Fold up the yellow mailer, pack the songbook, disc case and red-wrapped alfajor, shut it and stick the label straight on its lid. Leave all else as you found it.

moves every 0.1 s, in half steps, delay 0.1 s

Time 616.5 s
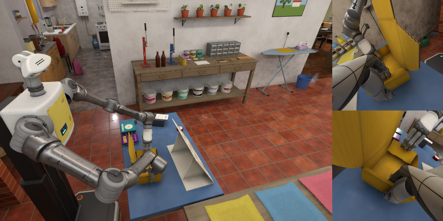C533 R477755435490597478480520596006t518546633i524567635m507568635r488567631e446660360 L461741494488599498482500598037t514476634i525423635m507422635r488422632e388690561

Rt499511496 L499490494518502501500
Rt499511496 L499486490528502500500m500502500
Rt499511496r500498499 L500486488535502499500
Rt499511496 L498488488535504499500
Rt499511496 L497488490534504501500
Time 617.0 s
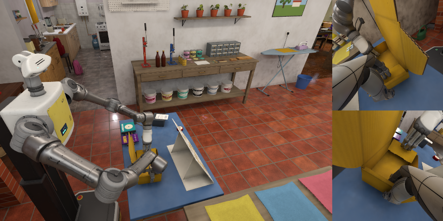C533 R477755435490597478480520596006t518546633i524567635m507568635r488567631e445660360 L461739493489598519484480597036t514476634i525423635m507423635r488422632e395687558

Rt499512496r500499500 L499490492528502500500
Rt499512496 L499494496516500500500
Rt499512496m500498500 L498496498
Rt498512495
Rt498512495m500498499 Lm500499500
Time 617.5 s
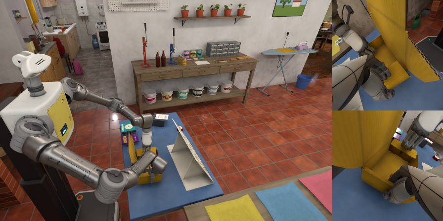C533 R477755435490597478480520596006t518545634i524567635m507568635r488567631e445660360 L461738493488593535485464592036t514476634i525423635m507424635r488422632e400685555

Rt498512495i500492497 Lr500504500
Rt498512495 Lr499503501
Rt498512496 Lr498507498
Rt498512496i499492498r500498499 Lr499507498
Rt498512496 Lr499507498
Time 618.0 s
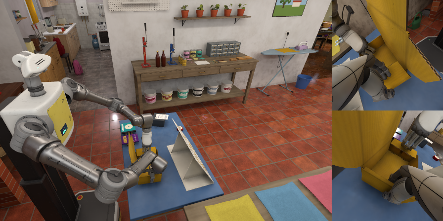C533 R477755435490597478480520596006t518545634i525567635m507568634r488567631e445660360 L461737493488593534485464592036t514476634i525423635m507424635r487428631e400685555

Rt498512496 Lr500507498
Rt498512495r500499500 Lr500507498
Rt498512495 Lr501506497
Rt498512495 Lr501506497
Rt498512496 Lr501506497
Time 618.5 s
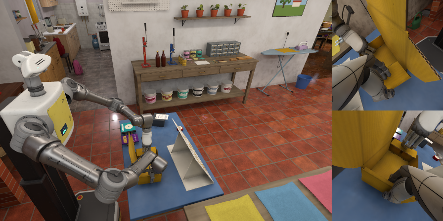C533 R477755435490597478480520596006t518545634i525567635m507568634r488567631e445660360 L461737493488593534485464592036t514475634i525423635m507424635r487439627e400685555

Rt498512496 Lr500506497
Rt498512496 Lr500506497
Rt498512495 Lr500506497
Rt498512495 Lr501506496
Rt498512495r501498499 L491500507488500498500r501506496
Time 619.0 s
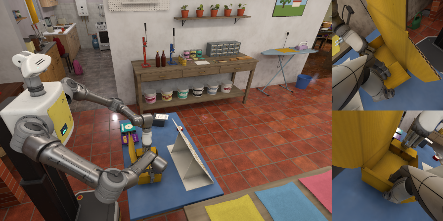C533 R477755435490597478480520596006t518545634i525567635m507568634r488567631e445660360 L461737493488593534485464592036t514475634i525423635m507424635r488448623e400685555

Rt498512496 L484500514472498498500r501505496
Rt498512496 L483502520464498497500r500505496
Rt498512496r500499500 L487504524462498495500r500505496
Rt498513495 L491506523463498493500r500505496
Rt498513495 L495506520463496493500r500505496
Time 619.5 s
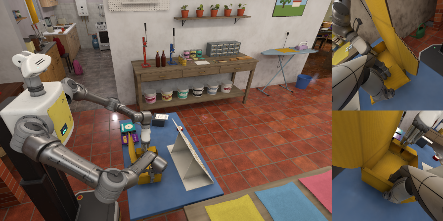C533 R477755435490597478480520596006t518545634i525567635m507568634r489567631e445660360 L458738496491599509483490598036t514475634i525423635m507424635r489457615e386689564

Rt498512495 L496508514463496493500r500505496
Rt498512495r500498499 L497510510463498493500r500504495
Rt498512495 L495510503463498493500r501504495
Rt498512496 L496510499463498493500r501503496
Rt498512496m500498500r500499500 L499508494467498493500r500503496
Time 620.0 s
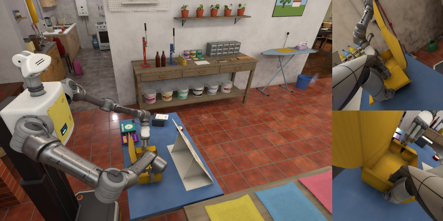C533 R477755435490597478480520596006t518545634i525567635m507568634r489567630e445660360 L458741497498597474481525595036t514475634i525423635m507424635r489464608e375694565

Rt498512496 L500508488470498496500
Rt498513495 L501506480482498498500r500501497
Rt498513495 L504502472
Rt498513495r500498499 L504500470r500500498
Rt498513495 L502498470504500501500r500500498
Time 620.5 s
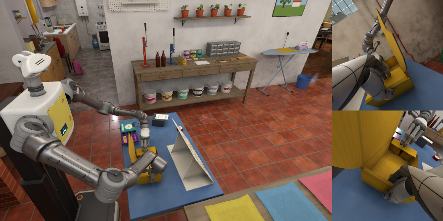C533 R477755435490597478480520596006t518545634i525566635m507568635r489567631e445660360 L459742492502591458481542589037t514476634i525423635m507423635r489467603e374698561

Rt498513495 L501500478514500502500r500500498
Rt498513495r500499500 L500502484525502506500r500500498
Rt498513495 L502504488531504506500r500500498
Rt498513495 L502504488536504505500r500500498
Rt498513495r500498499 L499504492536502505500r500500498
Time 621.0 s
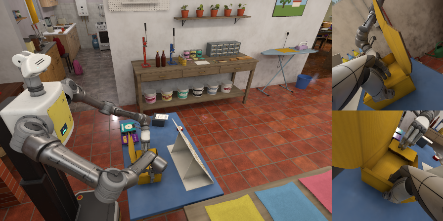C533 R477755435490597478480520596006t518545634i525566635m507568635r489567631e445660360 L460743488497597476481524595037t514476634i525423635m507423635r489467600e381695560

Rt498513495 L499504494534502505500r500500498
Rt498513495 L498502500529502506500r500500498
Rt498513495r500499500 L497502506525502506500r500500498
Rt498513495 L497502506518500502500r500500498
Rt498512495i498491497 Lr500500498
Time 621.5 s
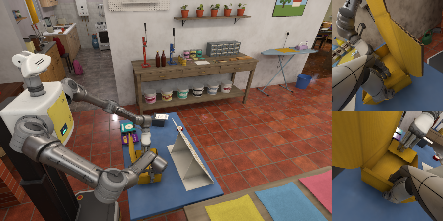C533 R477755435490597478480520596006t518545634i525567635m507568635r489567631e446660360 L460745489492600502482496598038t514476634i525423635m507421636r489467597e388691559

Rt498512495r500498499 Lr500500498
Rt498512495
Rt498512496
Rt498512496 L498506500502500500500
Rt498512496r500499500 L499512496504500501500
Rt498512495 L499514496504500501500
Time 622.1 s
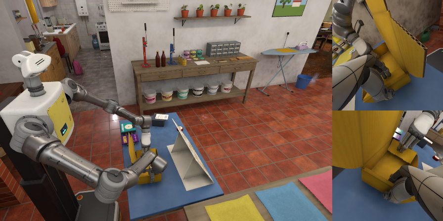C533 R477755435490597478480520596006t518545634i525567635m507568635r489567630e445660360 L460745489492600504482494598038t514476634i525423635m507421635r489467594e388692559

Rt498512495 L498510500504502501500
Rt498512495m500497499 L497506510504500501500
Rt498512496 L496502516
Rt498512496r500498499 L495500522
Rt498511496 L494500525r500501499
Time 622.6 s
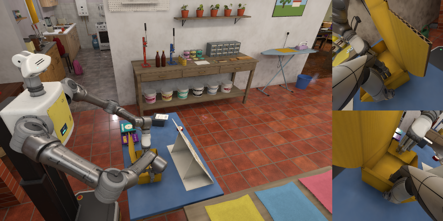C533 R477755436490597478480520596005t518546634i525567635m507568635r489567631e446660360 L460747490492599507483491598038t514476634i525423635m507421636r489466595e389692558

Rt498510496i499490497 L494502525m500503499
Rt498510496r500498499 L493504523m500504499
Rt498511496 L493500519
Rt498511496 L496498516
Rt498511496r500499500 L497496510
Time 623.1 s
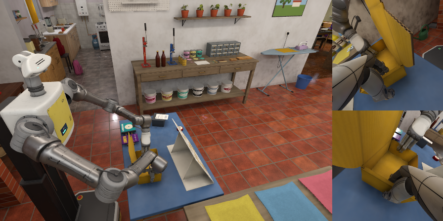C533 R477755436490597478480520596006t518546634i525567635m507568635r489567630e446660360 L459747496492599507482491598040t514476634i525420635m507420636r489467594e386690562

Rt498510496
Rt498510496 Li499504500
Rt498510496r500498499
Rt498510496
Rt498510496 L497500504
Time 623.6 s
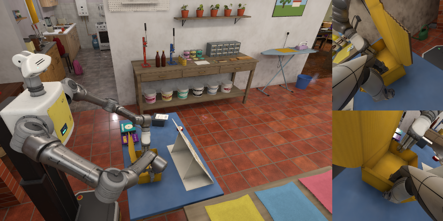C533 R477755436490597478480520596006t518546634i525567635m507568635r489568630e446660360 L459747496492599507482491598041t514476634i525419636m507419636r489467594e386690562

Rt498510496 L497506506
Rt498510496 L497508506
Rt498510496 L497510506
Rt498510496r500499500 L497512506
Rt498510496 L497514506
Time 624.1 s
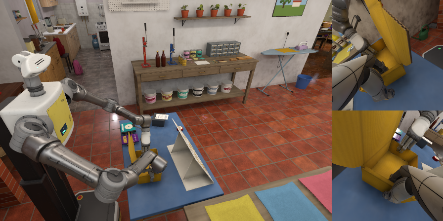C533 R477755436490597478480520596005t518546634i525568635m507568635r489568630e446660360 L459748496493599507482492598041t514476634i525419636m507419636r489467593e386691562

Rt498510496 L497514506502500502500m499504499
Rt498510496r500498499
Rt498510496m499496498 Li500503500m500503500
Rt498510496 Lm500503500
Rt498510496
Rt498510497r500499500 L497516508i500504499r500499501
Rt498510497 L497520508
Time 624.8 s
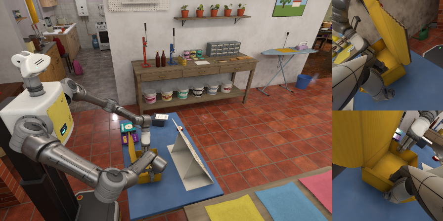C533 R477755436490597478480520596006t518546633i525568635m506568635r489568630e446660361 L459748496493600506483493598040t514476634i525419636m507419636r489468592e386691562

Rt498510497 L497524510
Rt498510496 L497526510
Rt498510496r500498499 Lr500499502
Rt498509496 L495526509r500499502
Rt498509497 Lr500499502
